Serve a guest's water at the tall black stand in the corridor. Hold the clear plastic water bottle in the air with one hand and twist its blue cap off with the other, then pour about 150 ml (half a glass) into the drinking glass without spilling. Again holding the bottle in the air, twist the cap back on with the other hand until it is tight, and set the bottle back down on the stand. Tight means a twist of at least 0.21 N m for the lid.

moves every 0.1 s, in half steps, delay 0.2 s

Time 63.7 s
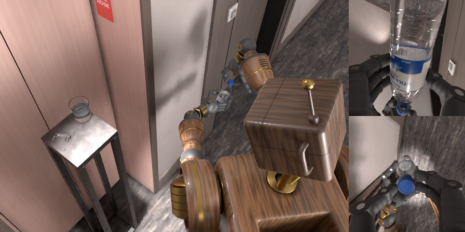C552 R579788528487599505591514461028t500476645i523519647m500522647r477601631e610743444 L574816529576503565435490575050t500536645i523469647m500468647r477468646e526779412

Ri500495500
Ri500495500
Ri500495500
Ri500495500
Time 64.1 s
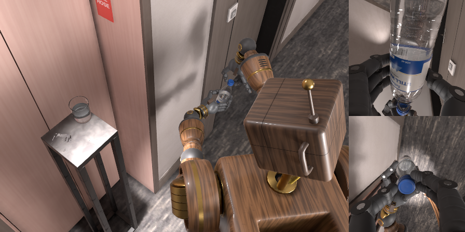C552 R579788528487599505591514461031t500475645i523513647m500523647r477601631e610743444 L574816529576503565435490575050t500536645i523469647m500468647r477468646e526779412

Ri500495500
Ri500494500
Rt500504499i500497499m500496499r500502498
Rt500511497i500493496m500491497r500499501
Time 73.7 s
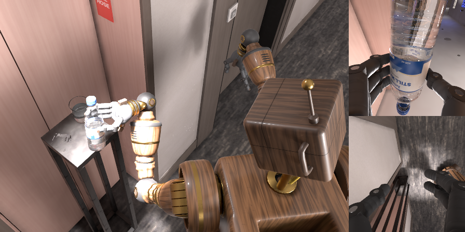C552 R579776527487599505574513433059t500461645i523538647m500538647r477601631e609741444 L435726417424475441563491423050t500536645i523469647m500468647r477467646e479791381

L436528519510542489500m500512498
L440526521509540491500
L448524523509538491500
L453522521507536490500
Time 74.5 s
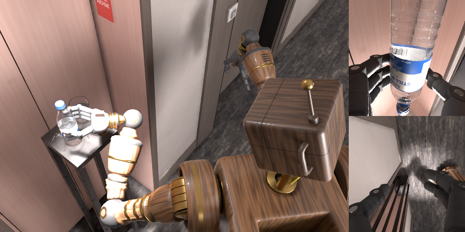C552 R579776527487599505574513433059t500461645i523538647m500538647r477601631e609740444 L409738427401493490510499401050t500536645i523469647m500468647r477467646e451776355

L485526512503516495500
L489526508502510496500
L496522504501506498500
L499518502
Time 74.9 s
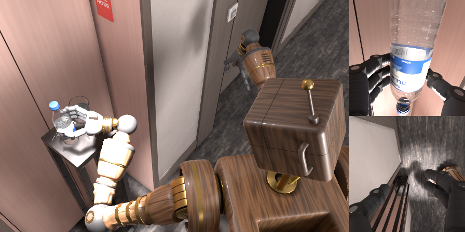C552 R579776527487599505574513433059t500461645i523538647m500538647r477601631e609741444 L405744431400497503497502400050t500536645i523469647m500468647r477467646e445769348

L500514500
L501510498
L503506499501502498500
hold
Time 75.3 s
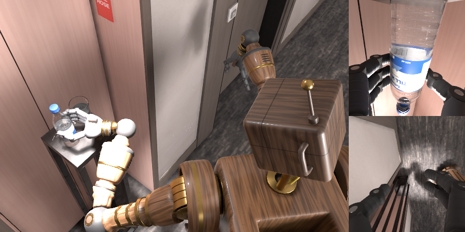C552 R579776527487599505574513433059t500461645i523538647m500538647r477601631e609740444 L404749432400498505495502400050t500536645i523469647m500468647r477467646e446770347

hold
hold
Lt500482496i500509498m500509499r500509499
Lt500494499i500503500m500503500r500503500
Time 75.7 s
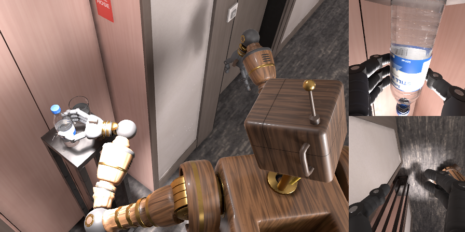C552 R579775527487599505574513433059t500461645i523538647m500538647r477601631e609741444 L405749431400498506494503400050t500536645i523469647m500468647r477467646e445770347

Lt500501500i500499500m500499500r500499500
Lt500502500i500498500m500498500r500498500
Lt500502500i500497500m500497500r500497500
L498502499t500503500i500496500m500496500r500496500
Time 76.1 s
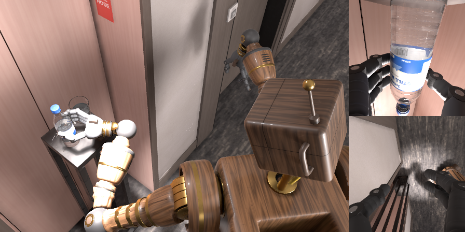C552 R579776527487599505574513433059t500461645i523538647m500538647r477601631e609741444 L405749432400498506494503400055t500538645i523467647m500466647r477465647e445770347

Lt500511500i500485499m500487500r500488500
Lt500513500i500487499r500488500
Lt500508500i500492499m500492499r500492500
Lt500502500r500498500
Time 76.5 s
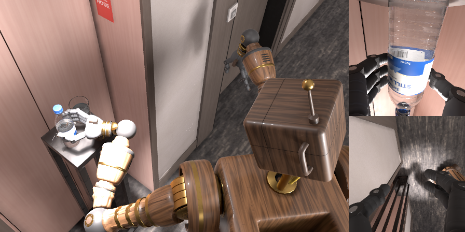C552 R579776527487599505574513433059t500461645i523538647m500538647r477601631e609741444 L404749432400499506494502400073t500547645i523455647m500455647r477455647e445770346

L503498499t500503500i500496500m500496500r500496500
L521494497t500508500i500491500m500491500r500492500
L542490497t500503500i500496500m500497500r500497500
L561486495t500508500i500492500m500493500r500493500
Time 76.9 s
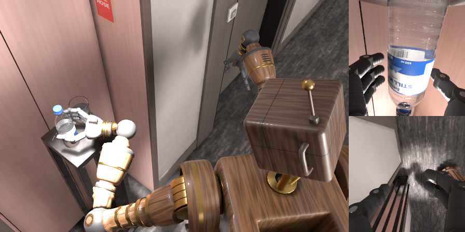C552 R579775527487599505574513433059t500461645i523538647m500538647r477601631e609741444 L405749431400498506494502400082t500551645i523451647m500451647r477451647e446771347

L574486495499500502500t500503500i500498500m500498500r500498500
L579488495t500508500i500493500m500493500r500493500
L579490495t500503500i500498500m500498500r500498500
L570490495t500507500i500493500m500493500r500493500
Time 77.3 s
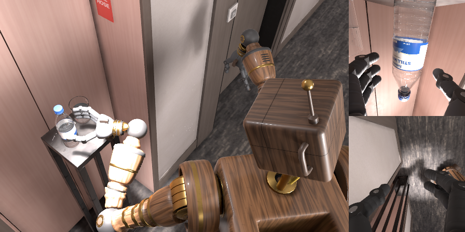C552 R579775527487599505574513433059t500461645i523538647m500538647r477601631e609741444 L419747431400499506494502400094t500557645i523445647m500445647r477445647e461786353

L561490495t500503500i500498500m500497500r500497500
L554492496t500507500i500493500m500493500r500493500
L545494496i500495500
L526496497
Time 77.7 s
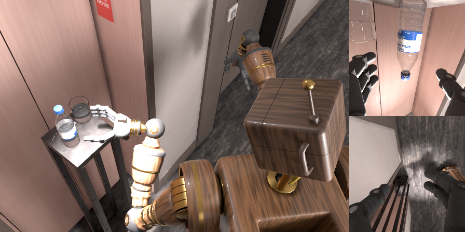C552 R579776527487599505574513433059t500461645i523538647m500538647r477601631e609740444 L436744430400499506494502400107t500563645i523438647m500438647r477438647e483799361

hold
hold
L496502498
hold
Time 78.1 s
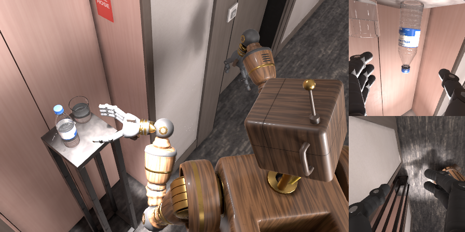C552 R579776527487599505574513433059t500461645i523538647m500538647r477601631e609741444 L440744430400498506494502400115t500567645i523434647m500434647r477435647e490802362

hold
hold
hold
hold
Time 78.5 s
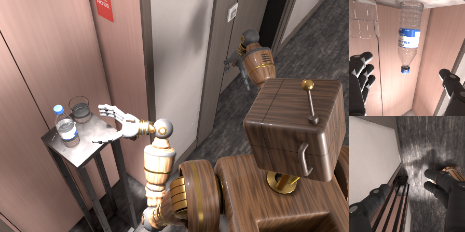C552 R579776527487599505574513433059t500461645i523538647m500538647r477601631e609741444 L439744429400498506494502400115t500567645i523434647m500434647r477435647e490802362

hold
hold
hold
hold
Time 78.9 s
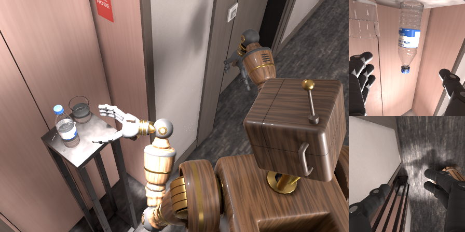C552 R579776527487599505574513433059t500461645i523538647m500538647r477601631e609741444 L439744429400498506494502400115t500567645i523434647m500434647r477435647e490802362

hold
hold
hold
hold
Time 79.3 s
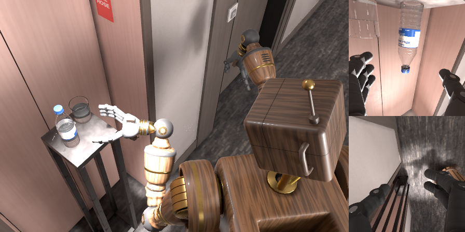C552 R579776527487599505574513433059t500461645i523538647m500538647r477601631e609741444 L439744429400498506494502400115t500567645i523434647m500434647r477435647e490802362

hold
hold
hold
hold
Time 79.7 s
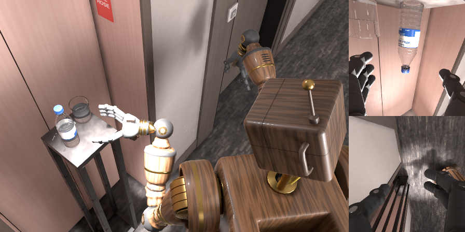C552 R579776527487599505574513433059t500461645i523538647m500538647r477601631e609741444 L439744429400498506494502400115t500567645i523434647m500434647r477435647e490802362

done
